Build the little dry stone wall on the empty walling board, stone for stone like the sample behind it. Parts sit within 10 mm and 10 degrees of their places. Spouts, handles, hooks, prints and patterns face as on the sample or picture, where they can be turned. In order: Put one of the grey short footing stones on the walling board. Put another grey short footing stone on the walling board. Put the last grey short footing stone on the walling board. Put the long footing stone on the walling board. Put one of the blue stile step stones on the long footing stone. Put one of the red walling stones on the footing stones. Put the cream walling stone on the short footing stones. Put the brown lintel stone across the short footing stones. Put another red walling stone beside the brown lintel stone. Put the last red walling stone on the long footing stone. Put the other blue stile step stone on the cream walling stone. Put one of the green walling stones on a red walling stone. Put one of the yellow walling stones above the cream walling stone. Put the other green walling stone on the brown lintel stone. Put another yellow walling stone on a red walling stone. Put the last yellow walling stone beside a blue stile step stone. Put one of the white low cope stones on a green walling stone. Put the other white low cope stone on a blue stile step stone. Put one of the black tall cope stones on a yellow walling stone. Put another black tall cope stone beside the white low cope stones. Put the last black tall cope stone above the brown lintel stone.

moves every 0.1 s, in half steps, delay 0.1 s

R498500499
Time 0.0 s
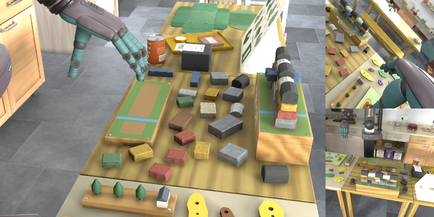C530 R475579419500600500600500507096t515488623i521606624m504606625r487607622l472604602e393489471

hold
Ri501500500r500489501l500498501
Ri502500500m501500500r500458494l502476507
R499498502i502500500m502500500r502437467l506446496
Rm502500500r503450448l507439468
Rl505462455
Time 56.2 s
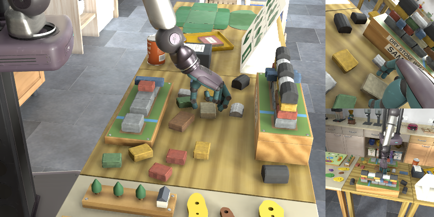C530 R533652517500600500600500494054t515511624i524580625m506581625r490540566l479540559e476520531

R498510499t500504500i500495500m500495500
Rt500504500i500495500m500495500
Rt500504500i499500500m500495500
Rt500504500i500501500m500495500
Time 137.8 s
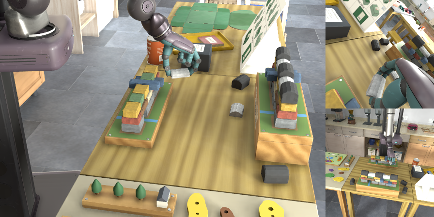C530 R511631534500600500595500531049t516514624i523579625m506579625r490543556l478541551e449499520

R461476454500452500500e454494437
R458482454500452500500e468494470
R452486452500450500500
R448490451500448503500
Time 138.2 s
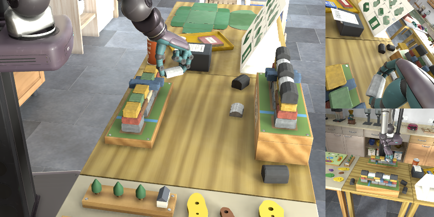C530 R506627527501600500584499555049t516514624i523579625m506579625r490543556l478541551e442498512

R446492449500448503500
R447494448500446503500
R447496448499446502500
R449498449500446500500
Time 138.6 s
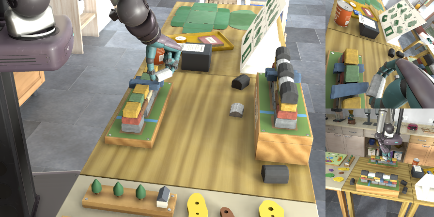C530 R498626518500600500564500577049t516514624i523579625m506579625r490543556l478541551e441499510

R449500449500448500500
R452502449500448500500t501532492i499484497m500483496
R452504449499448502500
R456506453499454502500
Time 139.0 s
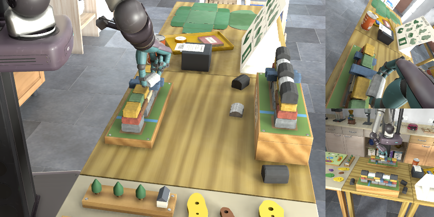C530 R490627510501600500539500592049t515514624i524579625m507579625r490543556l478541551e443500507

R461506459500460500500e506514474
R466506466500470500500e502512476
R472504474500478500500
R480502483
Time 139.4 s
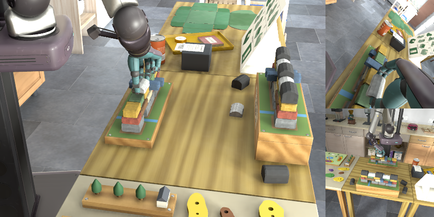C530 R484628504501600500521500598049t515514624i524579625m507579625r490543556l478541551e443502503

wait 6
R499498502
Rt503532492
hold
R499498502
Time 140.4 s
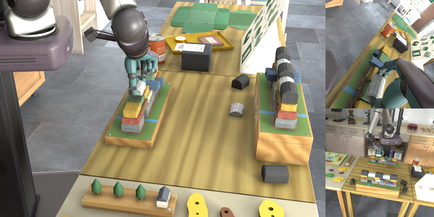C530 R483628503500600500519500598049t515514624i524579625m507579625r490543556l478541551e443502503

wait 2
R498508499
R498518499502500501500
R498524499
R498522499
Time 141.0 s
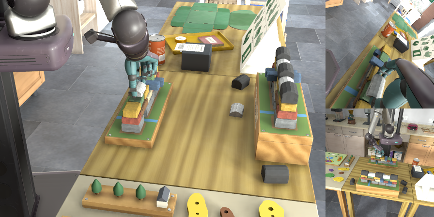C530 R483630503500600500519500598049t515514624i524579625m507579625r490543556l478541551e445504501

hold
R499506502
hold
Rt504533492m499483495
hold
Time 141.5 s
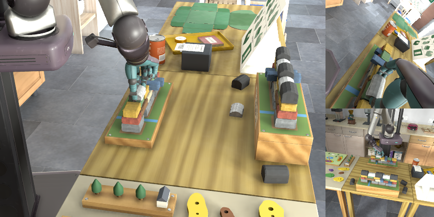C530 R483632503500600501519499598049t515514624i524579625m507579625r490543556l478541551e446505500

hold
hold
Rt501517497i499492499m499491498
R497500500t499500500i500499500m500500501
Rt500498500i500502500m500502500
